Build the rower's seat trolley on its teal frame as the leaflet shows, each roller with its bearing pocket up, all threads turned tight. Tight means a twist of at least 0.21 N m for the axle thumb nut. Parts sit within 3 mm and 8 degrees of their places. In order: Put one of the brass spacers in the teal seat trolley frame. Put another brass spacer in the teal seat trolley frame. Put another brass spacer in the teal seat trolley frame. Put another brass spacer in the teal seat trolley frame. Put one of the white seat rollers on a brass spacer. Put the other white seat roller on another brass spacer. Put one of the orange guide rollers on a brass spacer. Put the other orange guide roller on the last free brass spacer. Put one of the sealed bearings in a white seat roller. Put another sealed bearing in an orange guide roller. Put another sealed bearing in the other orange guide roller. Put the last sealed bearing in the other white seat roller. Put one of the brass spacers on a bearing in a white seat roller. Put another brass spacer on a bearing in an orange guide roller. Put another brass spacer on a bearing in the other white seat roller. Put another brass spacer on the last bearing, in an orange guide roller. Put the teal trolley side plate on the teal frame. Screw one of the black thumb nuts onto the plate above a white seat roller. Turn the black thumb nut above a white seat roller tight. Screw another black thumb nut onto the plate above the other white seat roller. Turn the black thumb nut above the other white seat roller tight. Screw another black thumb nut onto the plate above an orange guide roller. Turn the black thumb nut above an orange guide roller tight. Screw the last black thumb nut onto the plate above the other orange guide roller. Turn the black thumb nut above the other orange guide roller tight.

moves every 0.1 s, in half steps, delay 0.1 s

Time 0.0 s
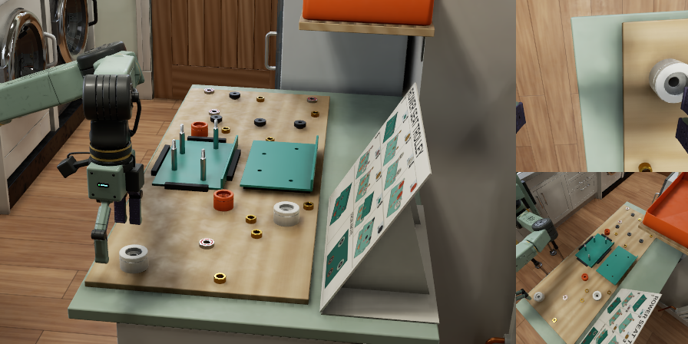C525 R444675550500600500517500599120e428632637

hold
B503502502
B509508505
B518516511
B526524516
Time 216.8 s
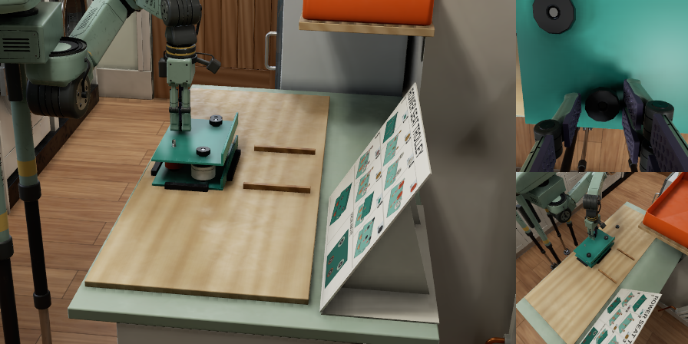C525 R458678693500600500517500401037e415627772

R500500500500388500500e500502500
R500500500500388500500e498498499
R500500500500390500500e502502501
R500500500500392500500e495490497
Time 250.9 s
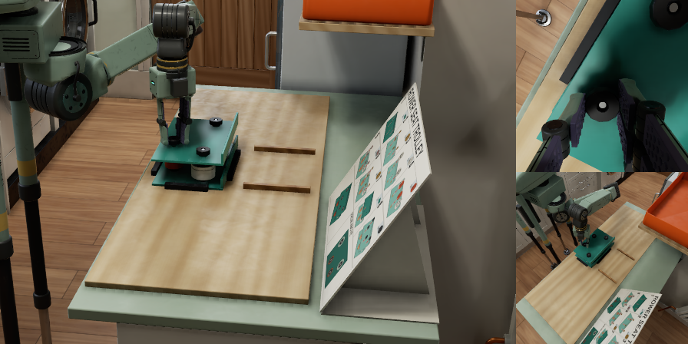C525 R456678670500600500589500545028e451643757

R502500501501452498510e478464507
R502500501501406498509
R502500501500388500500e450428510
R500500500500388500500
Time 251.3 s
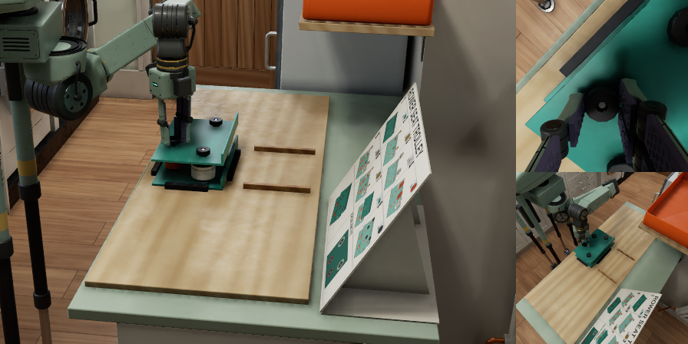C525 R456678670500600500562500579035e444632759

R500500500500388500500e471462503
R500500500498388499500e492494503
R502500501498392499500e499502502
R500500500500392500500e504506502
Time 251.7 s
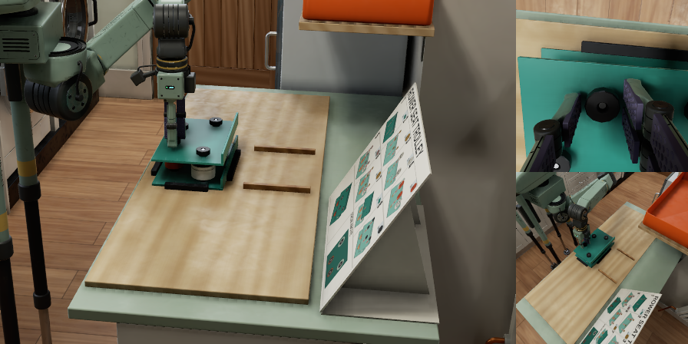C525 R456678670500600500482500598037e441627759

R498500499500390500500e502502501
R500500500500390500500e497496501
R500500500500390500500e497496501
R500500500500390500500e504506502
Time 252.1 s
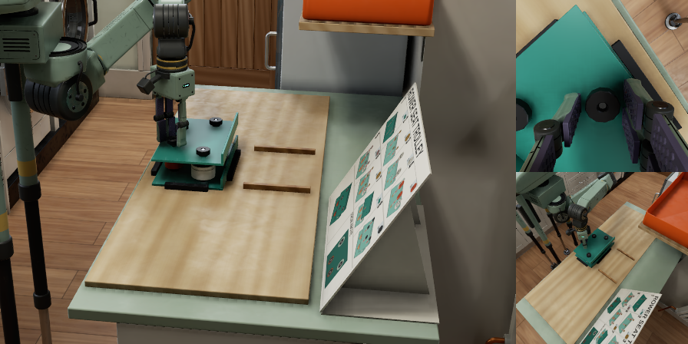C525 R456678670500600500415500553037e441627759

R500500500500390500500e504506502
R500500500498390499500e495496502
R500500500500390500500e497498501
R500500500500390500500e502502501
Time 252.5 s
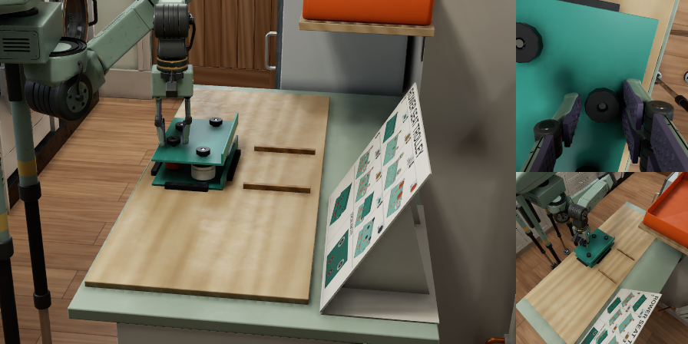C525 R456678670500600500404500473037e441627759

R500500500500390500500e502502501
R500500500500388500500e500500500
R500500500500388500500e504506500
R500500500500390500500e500500500
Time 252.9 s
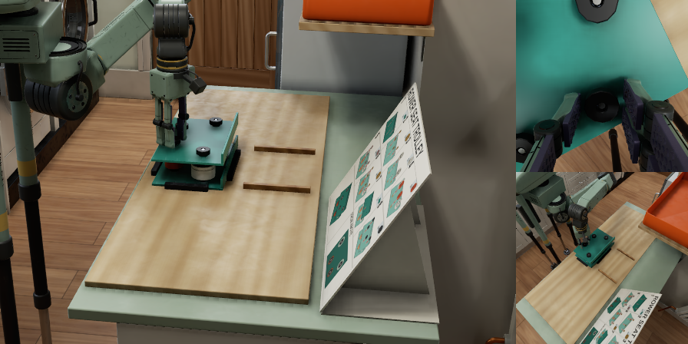C525 R456678670500600500455500411037e441627759

R500500500500388500500e496494500
R500500500500392500500e497498501
R500500500500390500500e504506500
R500500500500388500500e504506500
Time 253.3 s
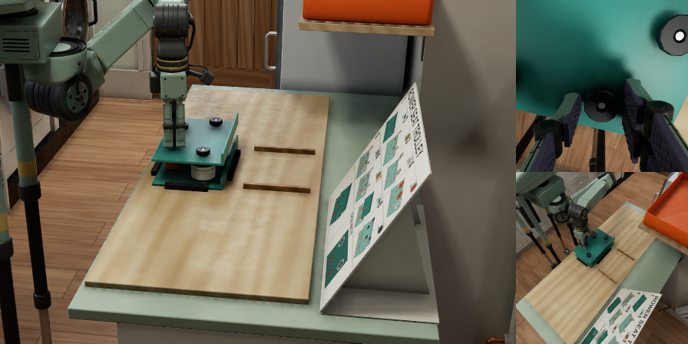C525 R456678670500600500536500407037e441627759

R500500500500388500500e491486500
R500500500500396500487e480472499
R500500500500438500500e488484501
R500500500500488500500
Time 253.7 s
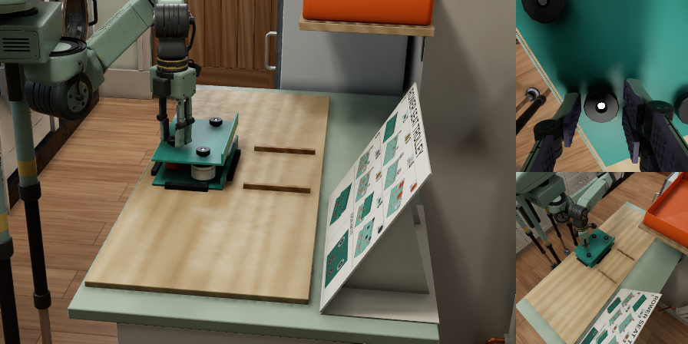C525 R456678670500600500591500458036e439624759

R500500500500544500500
R503500499500588500500e543560500
R503500499500610500500
R503500499498610499494e529544497
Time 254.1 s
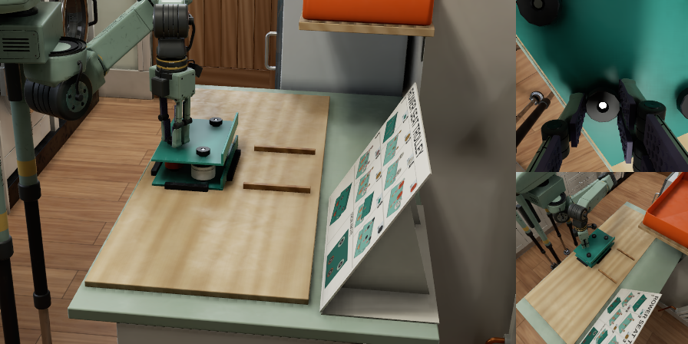C525 R456678670500600500567500426028e446634758

R501500498498614499500e510516498
R501500498500612500500e504506500
R501500498500614500500e505508498
R501500498500614500500e502502501
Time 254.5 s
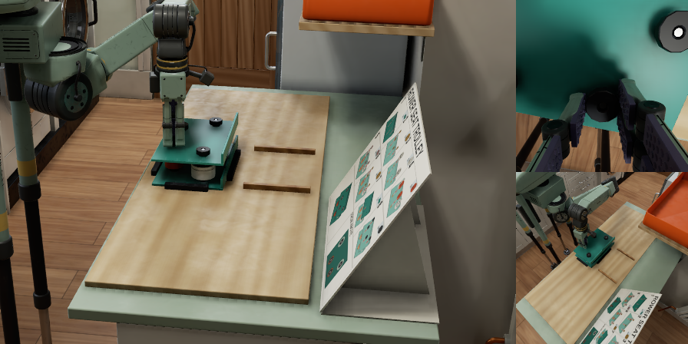C525 R456678670500600500490500400028e448637758

R501500498500612500500e499498502
R501500498500610500500e496494503
R501500498500612500500e497496501
R500500500500612500500e502504501
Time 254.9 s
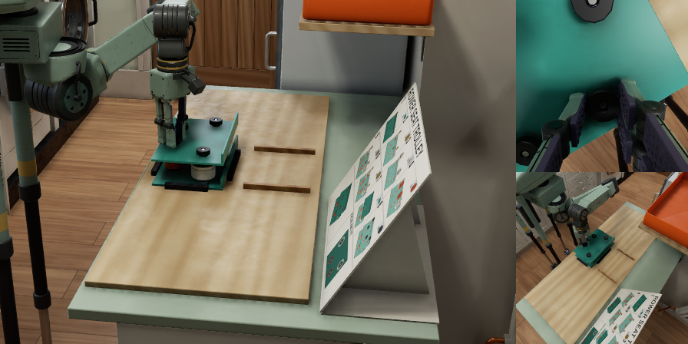C525 R456678670500600500420500441028e447636758

R500500500500610500500e500502500
R500500500500612500500e500500500
R500500500500610500500e503504499
R500500500500612500500e504506497
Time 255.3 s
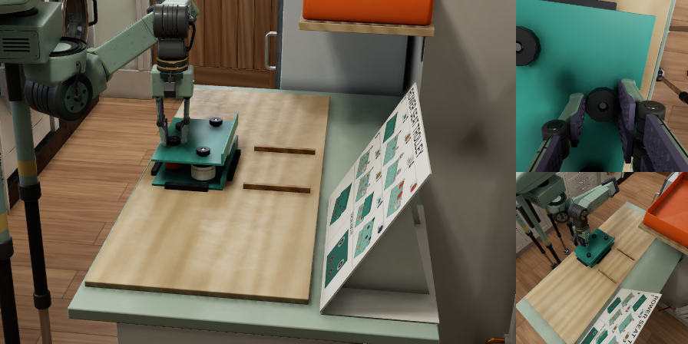C525 R456678670500600500402500520028e448637758

R500500500500610500500e500502500
R500500500500610500500e494490499
R500500500500612500500e496492500
R500500500500608500500e503504499
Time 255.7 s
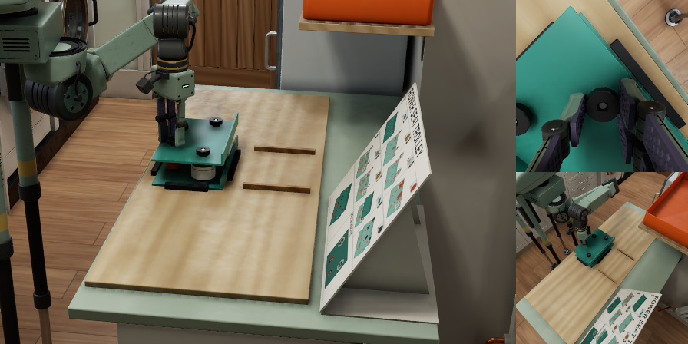C525 R456678670500600500449500586028e447636758

R499500502500612500500e504506497
R499500502501612498500e501500498
R500500500501610498500e500498500
R502500501502612501500e503502499
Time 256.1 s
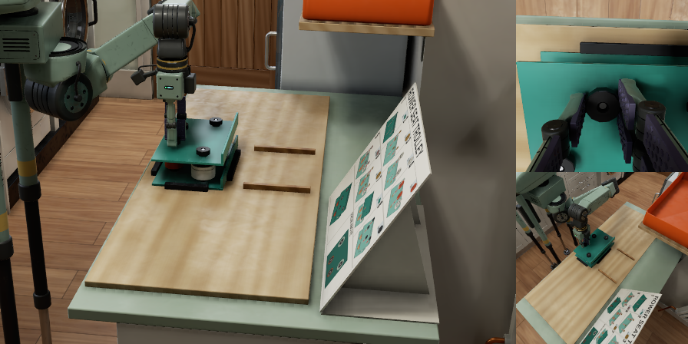C525 R456678670501600500529500596028e448637758

R502500501502612501500e505506498
R502500501501602498500
R502500501501566498500e518526496
hold
